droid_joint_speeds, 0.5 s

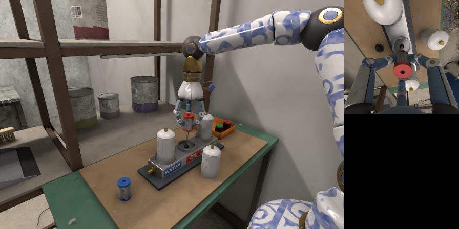R joints 50 38 67 91 -36 75 -110, 531 -43 181, 0 1 -100, -67 74 0, 29, tips 0 -21 146, 19 12 146, -21 12 147. Torso joints 472. Base. Camera 151 445 460, 64 -67 -38, -72 -70 3

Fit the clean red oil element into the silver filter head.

[-0.05, 0.11, -0.13, 0.17, -0.12, -0.25, 0.09, 0.91, 0.000, 0.004, -0.002, -0.005, -0.001, -0.003, 0.006, -0.002, -0.004, 0.000, 0.000, 0.000, 0.000]
